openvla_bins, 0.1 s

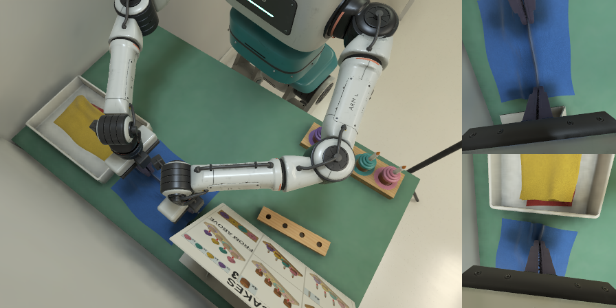R -242 48 829, -1 38 92, 62 -72 31, 3. L -109 148 791, -1 38 93, 62 -72 30, 2. Base. Camera 1590, 0 -37 -93

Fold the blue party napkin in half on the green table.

128 125 121 125 126 129 0 128 125 121 125 126 129 11 128 128 128
